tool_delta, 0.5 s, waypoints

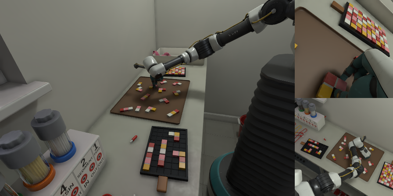R 21 505 964, 0 100 3, 37 -3 93, 7, tips 15 32 124, 16 63 125, 7 44 66, -10 41 58, -21 39 53. Base. Camera 526, -4 53 85, 100 7 0

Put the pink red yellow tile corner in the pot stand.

R495486471500500491493t501512496i502489496m500501497r500501497l500501498 B500500500
